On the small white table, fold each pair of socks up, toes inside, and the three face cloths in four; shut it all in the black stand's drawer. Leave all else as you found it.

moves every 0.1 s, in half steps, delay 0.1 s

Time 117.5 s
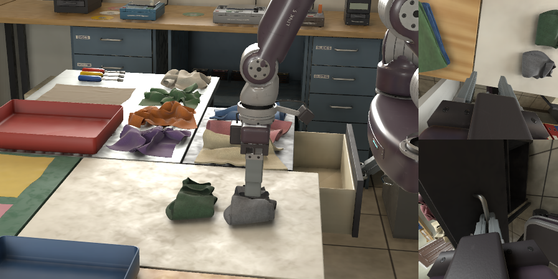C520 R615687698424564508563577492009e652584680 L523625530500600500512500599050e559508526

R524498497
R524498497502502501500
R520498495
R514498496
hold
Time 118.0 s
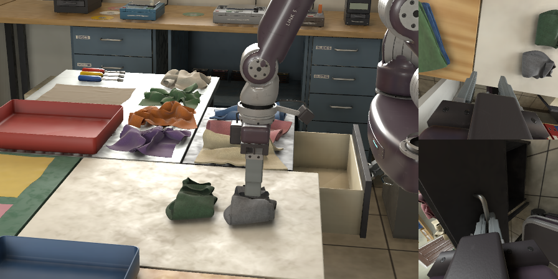C520 R620687698423564508563577492009e655584678 L523625530500600500512500599050e559508526

hold
hold
R502498499502502499510
R502498499502502499505
hold
hold
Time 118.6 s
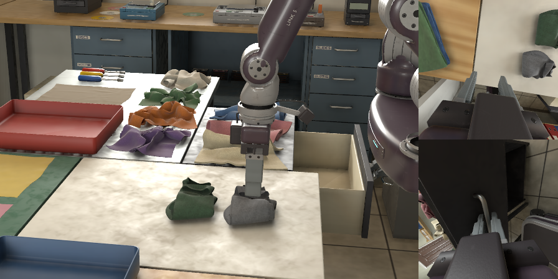C520 R621687698424564509564577493014e656584678 L523625530500600500512500599050e559508526

R499500498500500500513
hold
hold
hold
R507494498501502498500
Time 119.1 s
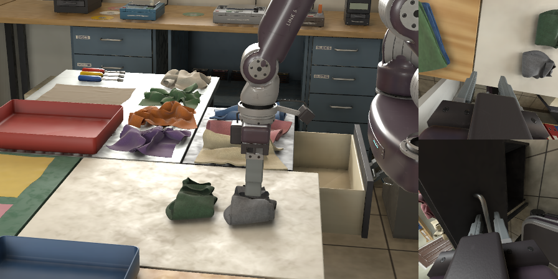C520 R621688697424564509564577493027e656584678 L523625530500600500512500599050e559508526

R520488497499502496500
R530478496500502492500
R535472496499500489500
R524466495498500487504
R509462497498500485500
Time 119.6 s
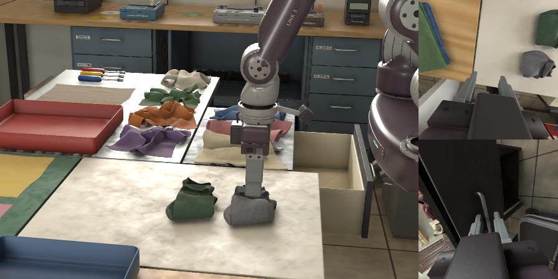C520 R628683697428569510568573491028e658578676 L523625530500600500512500599050e559508526

R499456496499500483503
R493450496499500483500
R489444495497500480503
R486440492495498480500
R484440489495498480503
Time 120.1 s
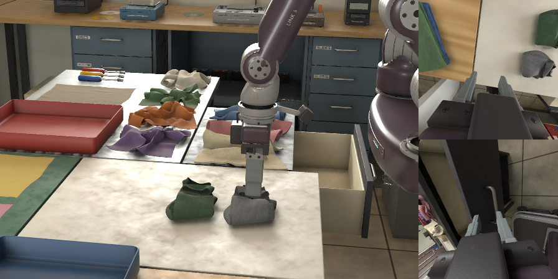C520 R627671696441580509579560490037e653560676 L523625530500600500512500599050e559508526

R483440489497498480500
R480442490497500482509
R477444487497500482500
R472444483497500480509
R466444480497498480500
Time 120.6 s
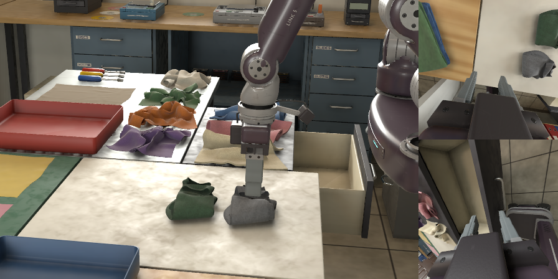C520 R622656693456590507589544488058e641539673 L523625530500600500512500599050e559508526

R459444475497498482509
R452444473495500482500
R444444469495500482509
R441444466497500480500
R437444460497498480509
